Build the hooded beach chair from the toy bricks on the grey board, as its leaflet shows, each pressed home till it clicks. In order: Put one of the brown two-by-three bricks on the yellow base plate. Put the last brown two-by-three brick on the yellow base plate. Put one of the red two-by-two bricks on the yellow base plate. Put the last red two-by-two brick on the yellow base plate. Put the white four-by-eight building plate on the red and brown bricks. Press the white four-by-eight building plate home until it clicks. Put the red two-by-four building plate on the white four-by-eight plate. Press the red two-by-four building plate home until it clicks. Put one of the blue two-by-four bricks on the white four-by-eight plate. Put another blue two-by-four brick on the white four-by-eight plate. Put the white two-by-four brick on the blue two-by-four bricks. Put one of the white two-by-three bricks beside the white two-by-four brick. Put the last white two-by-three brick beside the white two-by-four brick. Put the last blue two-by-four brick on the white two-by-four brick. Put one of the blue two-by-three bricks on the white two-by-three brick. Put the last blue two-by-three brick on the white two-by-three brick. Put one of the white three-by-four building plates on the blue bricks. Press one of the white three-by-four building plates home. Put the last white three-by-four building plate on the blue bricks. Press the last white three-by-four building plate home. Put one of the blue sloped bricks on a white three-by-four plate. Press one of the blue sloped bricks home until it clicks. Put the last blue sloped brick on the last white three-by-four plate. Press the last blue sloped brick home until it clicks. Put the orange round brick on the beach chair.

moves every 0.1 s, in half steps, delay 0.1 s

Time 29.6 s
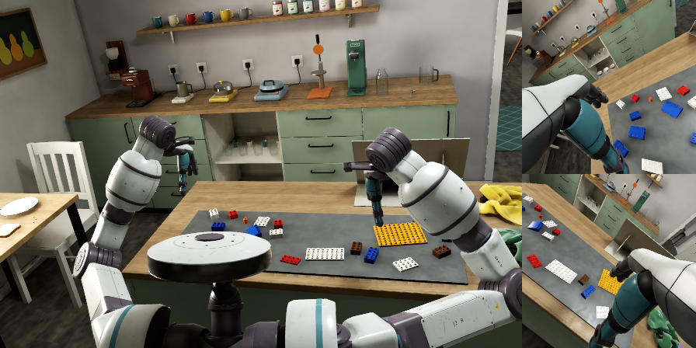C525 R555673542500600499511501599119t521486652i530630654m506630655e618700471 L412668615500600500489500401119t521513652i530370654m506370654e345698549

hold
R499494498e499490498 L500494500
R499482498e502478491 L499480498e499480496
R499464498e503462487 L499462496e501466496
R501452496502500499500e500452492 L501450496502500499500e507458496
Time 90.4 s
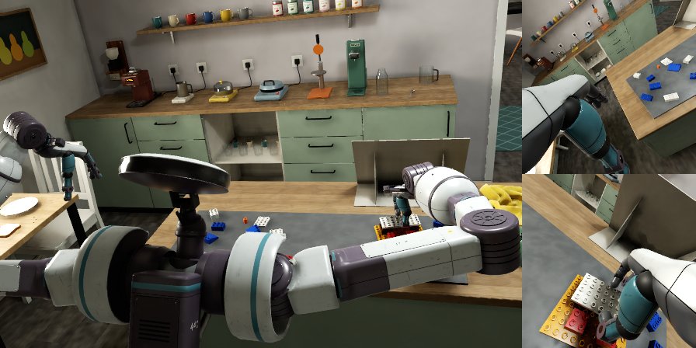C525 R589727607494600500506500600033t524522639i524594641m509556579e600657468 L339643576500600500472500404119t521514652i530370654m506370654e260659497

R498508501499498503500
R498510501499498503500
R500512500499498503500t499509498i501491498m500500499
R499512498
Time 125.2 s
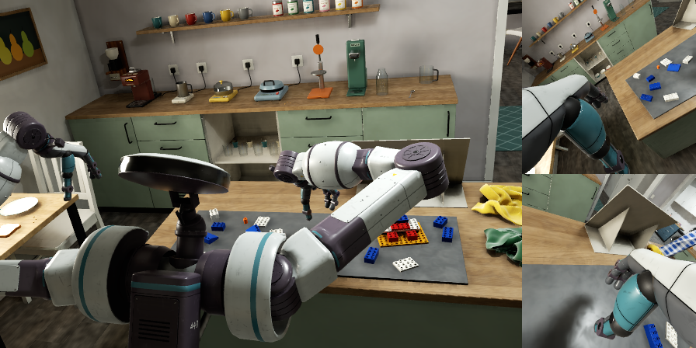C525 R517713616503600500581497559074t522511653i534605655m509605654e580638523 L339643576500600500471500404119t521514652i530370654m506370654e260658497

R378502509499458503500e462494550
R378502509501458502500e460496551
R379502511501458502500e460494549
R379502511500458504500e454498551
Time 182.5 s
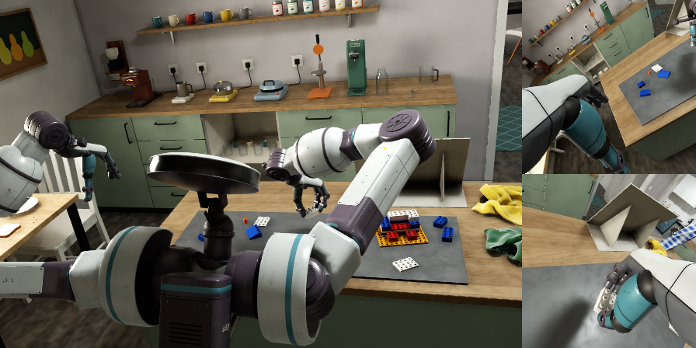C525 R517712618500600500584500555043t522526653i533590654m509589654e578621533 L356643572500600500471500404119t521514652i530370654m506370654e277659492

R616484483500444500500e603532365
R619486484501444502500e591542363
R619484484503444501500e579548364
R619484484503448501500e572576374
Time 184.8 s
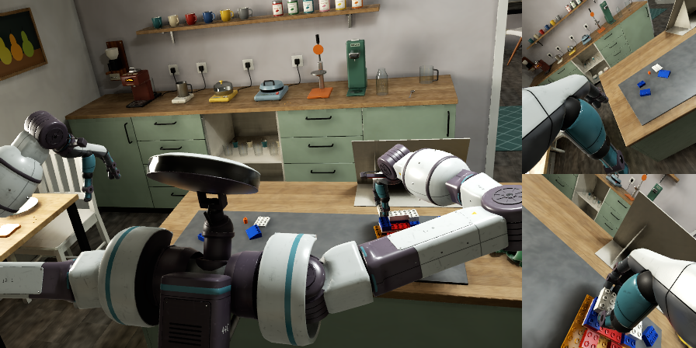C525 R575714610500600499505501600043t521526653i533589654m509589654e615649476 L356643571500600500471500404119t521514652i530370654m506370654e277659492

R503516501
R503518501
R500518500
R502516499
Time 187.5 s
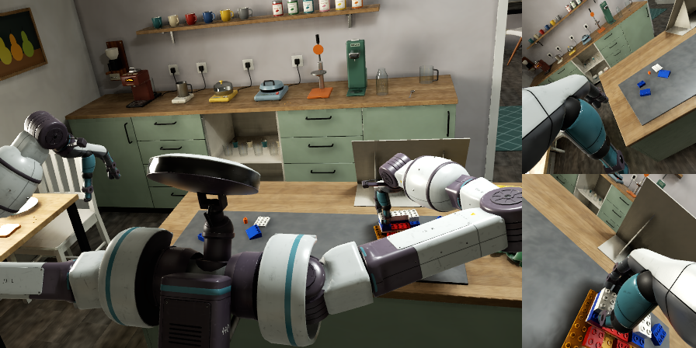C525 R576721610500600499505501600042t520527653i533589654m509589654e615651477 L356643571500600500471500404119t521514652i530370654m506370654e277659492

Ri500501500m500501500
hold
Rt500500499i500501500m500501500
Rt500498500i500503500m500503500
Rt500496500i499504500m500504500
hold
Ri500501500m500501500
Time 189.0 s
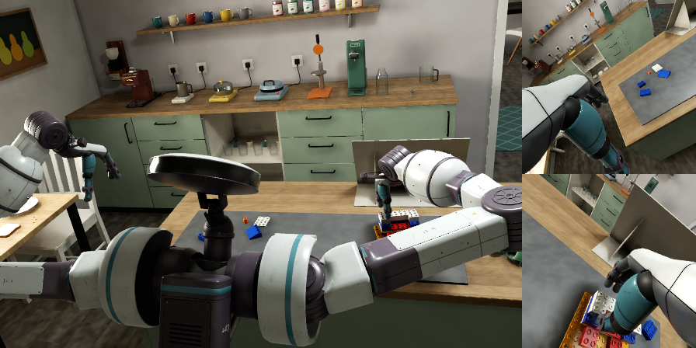C525 R578713609500600499516501599054t521521653i534595654m509595654e615649475 L356643572500600500471500404119t521514652i530370654m506370654e277659492

R541476483500546500500e500488489
R548486480500552500500i500496500m500496500e499486492
R550492480500554500500t501502500i500499500m500499500
R550498480499556498500t501509499i499496500m500496499
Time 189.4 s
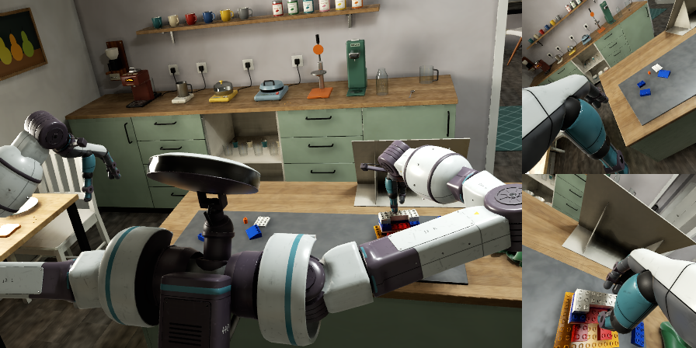C525 R588709605499600499552501586045t521525653i534590654m509590654e615647473 L356643571500600500471500404119t521514652i530370654m506370654e277659492

R546498481499558498500t500501500i500499500m500499500
R544502482499558498500t500503500i500498500m500498500
R544504482497556499500t500497501i500501500m500501501e495484519
R546506481497556499500
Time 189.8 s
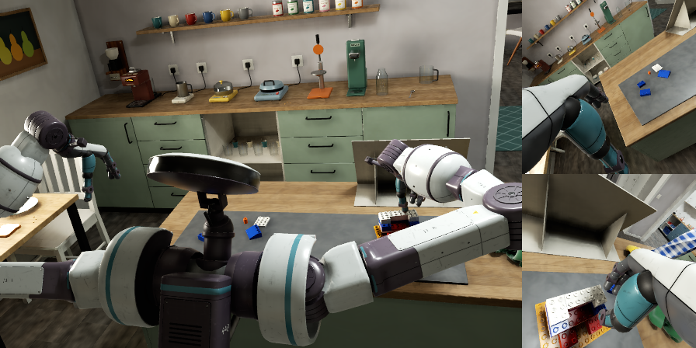C525 R597709601499600500580501560039t522529653i534588654m509589654e615647474 L356643572500600500471500404119t521514652i530370654m506370654e277659492

R546506481499556498500
R546510481499558498500t500499500
R547510483497558499500
R547514483497556499500e492492533
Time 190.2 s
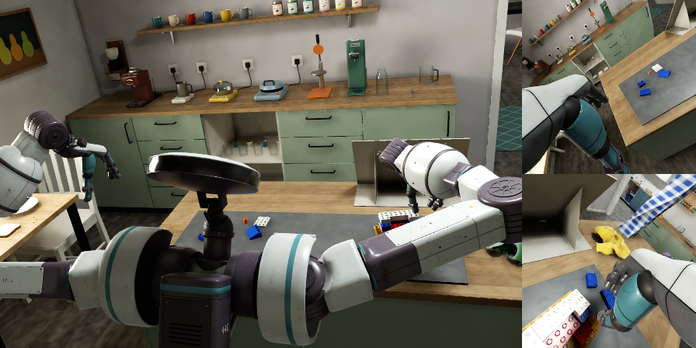C525 R607710597499600501598501521042t522527653i533589654m509589654e614646478 L356643571500600500471500404119t521514652i530370654m506370654e277659492

R546520481497556499500e492496533
R543528483497552499500e492498533
R537536485497546499500e494508533
R526536489499540498500e494510533
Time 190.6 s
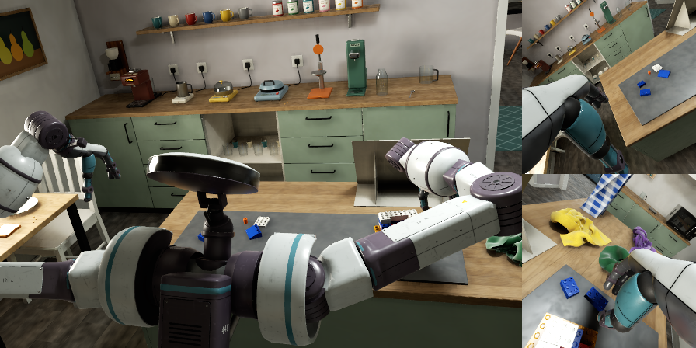C525 R618715593499600501597501477042t522527653i533589654m509589654e612646486 L356643572500600500471500404119t521514652i530370654m506370654e277658492

R517540493499532498500
R509532496497520499500
R504526498498512501500
R500514500
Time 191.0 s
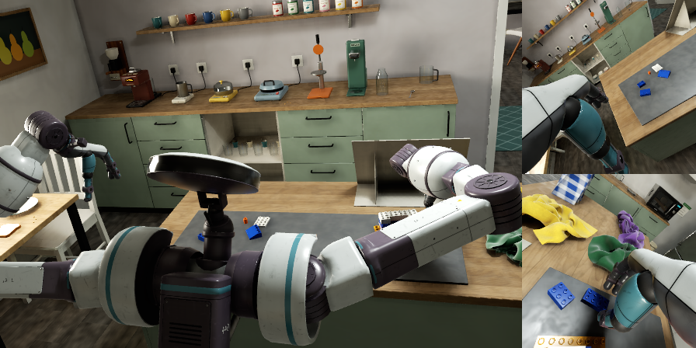C525 R620722592500600500592500460042t522527653i533589654m509589654e612648490 L356643572500600500471500404119t521514652i530370654m506370654e277659492

hold
hold
R514516503499500498500
R526530505
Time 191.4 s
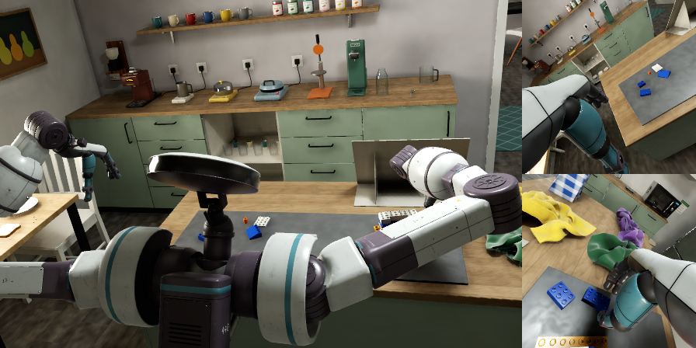C525 R622724592500600500592500460042t522527653i533589654m509589654e612649491 L356643571500600500471500404119t521514652i530370654m506370654e277659492

R521534504
R510528503
R503524501
R500522500
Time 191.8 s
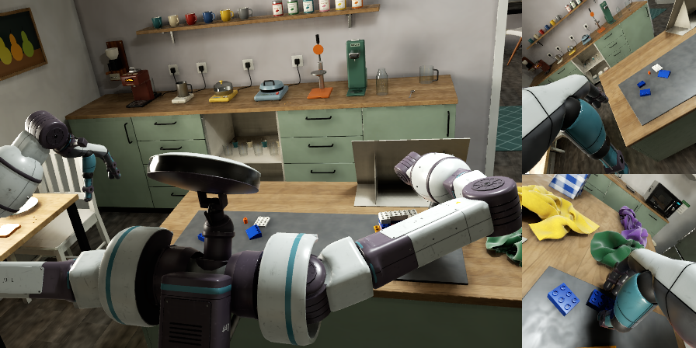C525 R625731592500600500592500460042t522527653i533589654m509589654e612651492 L356643572500600500471500404119t521514652i530370654m506370654e277659492

R500516500
R500512500t500501500m500498500
R500506500500502500500t500505500i500496500m500495500
Rt500508500i500492500m500492500
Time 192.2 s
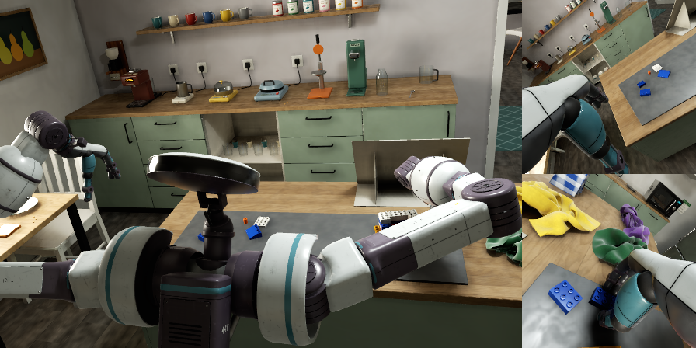C525 R625733592500600500591499459039t522528653i533589654m509587654e612652493 L356643572500600500471500404119t521514652i530370654m506370654e277659492

Rt500510500i500490500m500490500
Rt500505500i500491500m500495500
Rt500499500i500501500m500499500
R500502500t500505498i500500499m499498498
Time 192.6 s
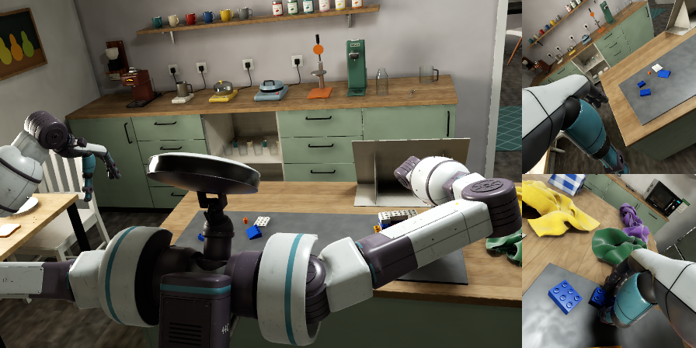C525 R625733592501600500591499459028t522533654i534581655m509581655e612652493 L356643572500600500471500404119t521514652i530370654m506370654e277659492

Rt501512497i499497499m499495498
R500498500t501515496i499495498m500494497
R500486500t501513497i499494499
R500470500t501513497m500493498e498482496
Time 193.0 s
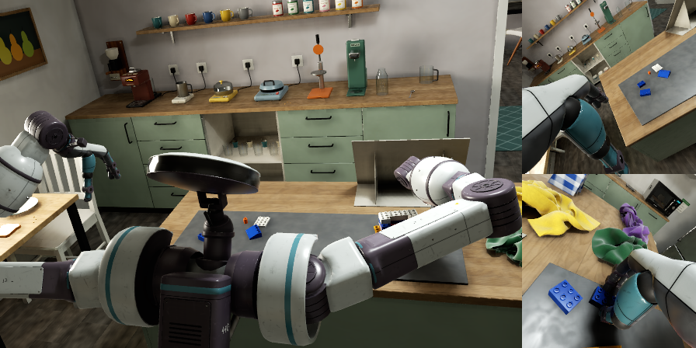C525 R625732592501600500591499459027t522535653i533582654m509582654e612652492 L356643572500600500471500404119t521514652i530370654m506370654e277659492

R496452502500504500500
R489436505500512500500
R478430509500528500500i499493498
R468428517500542500500
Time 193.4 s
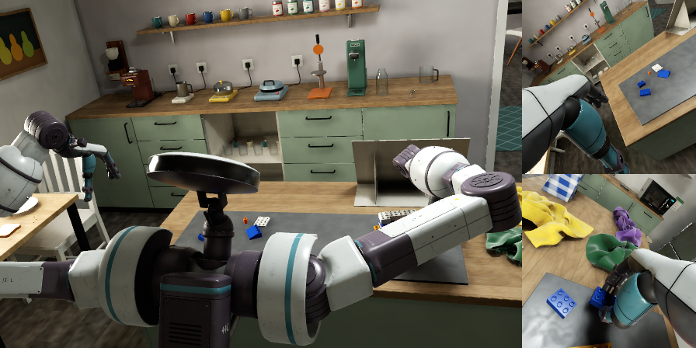C525 R622720593501600500586500450027t522534653i533582655m509581655e610647495 L356643571500600500471500404119t521514652i530370654m506370654e277658492

R456438524498552501500e467464567
R447452530499556503500e456450578
R442462532498558501500e450448579
R437470532498558501500e449458577
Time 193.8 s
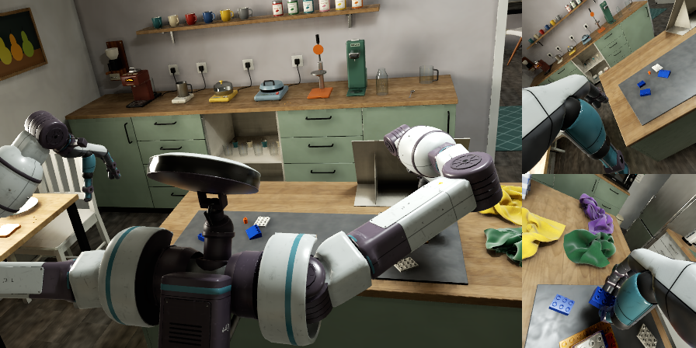C525 R611709599500600501559500420027t522534653i533582654m509581655e602638509 L356643572500600500472500404119t521514652i530370654m506370654e277659492

R434480534498558501500e447464576
R434490534499558503500e448470569
R435496535499554503500e451480561
R438502534498548501500e460496551
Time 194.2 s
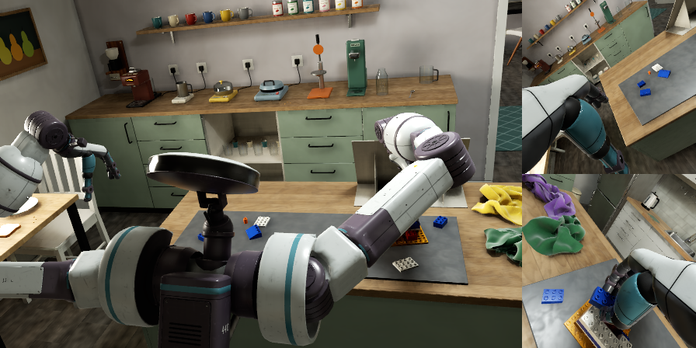C525 R597705606500600500521500402027t522534653i533582654m509581655e591631524 L356643572500600500471500404119t521514652i530370654m506370654e277658492

R447514528498540501500e471510544
R459526521501532502500
R477532512501522502500
R491528504501512502500
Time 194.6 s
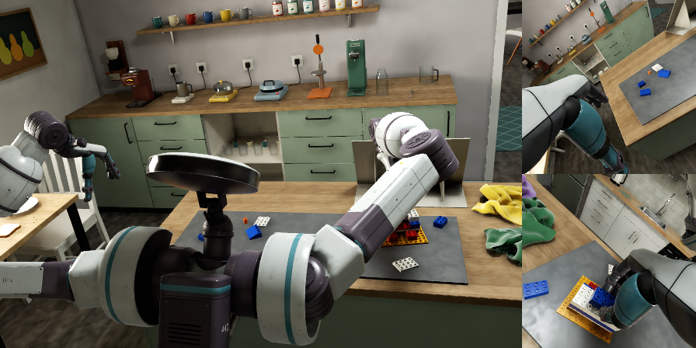C525 R588709611501600500498500400027t522534653i533582654m509581655e587633530 L356643572500600500471500404119t521514652i530370654m506370654e277659492

R498518501
R500506500
hold
hold
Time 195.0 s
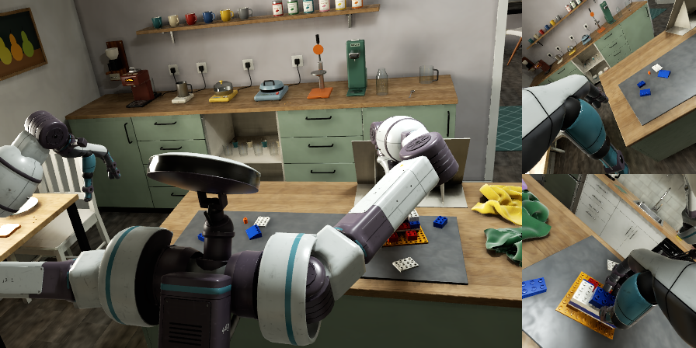C525 R588712611500600500495500400027t522534653i533582654m509581655e587635531 L356643572500600500471500404119t521514652i530370654m506370654e277659492

R498504501498498501500
R498506501496496500500
R498508501
R501508502
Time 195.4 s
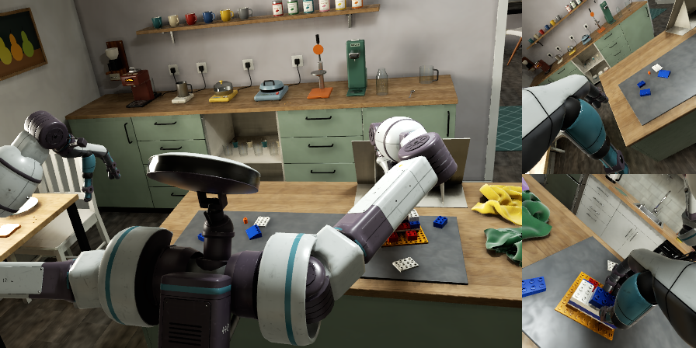C525 R587713611500600498497498400027t522534653i533582654m509581655e586636532 L356643572500600500472500404119t521514652i530370654m506370654e277659492

R500508500
R500508500
R500508500
R500508500
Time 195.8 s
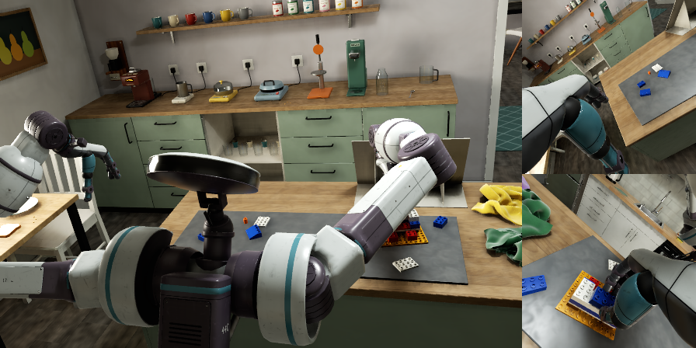C525 R587715611500600498497498400027t522534653i533581654m509581655e586637532 L356643571500600500471500404119t521514652i530370654m506370654e277659492

R500506500
R500506500
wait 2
R500512500t501521494i499490497m499489496
R500516500t502530490i499486496m499485494
R500520500t502531490i499486496m499485494
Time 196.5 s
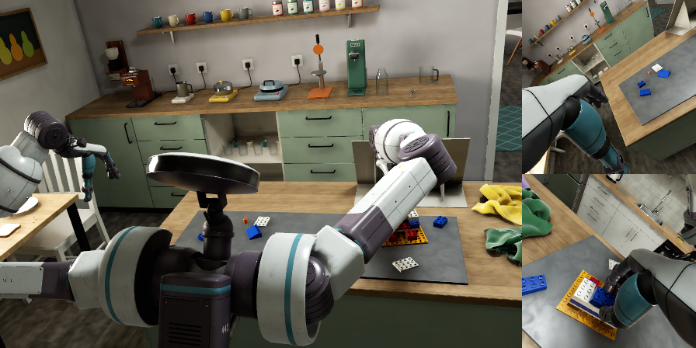C525 R587715611501600499497499400026t522535653i533581654m509580654e587637533 L356643571500600500471500404119t521514652i530370654m506370654e277658492

R500526500i498486496m499485494
R500530500t503531489
R501532502
R500528500
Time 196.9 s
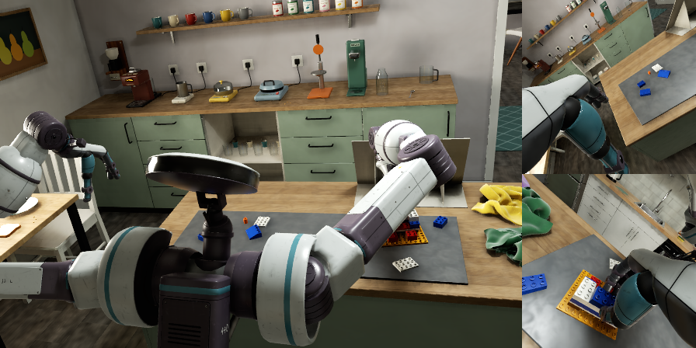C525 R587716611501600499497499400025t522535652i533581654m509580654e587638533 L356643571500600500471500404119t521514652i530370654m506370654e277658492

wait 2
R500520500
R500512500
R500506500
R500502500t502524493i499489497m499489496
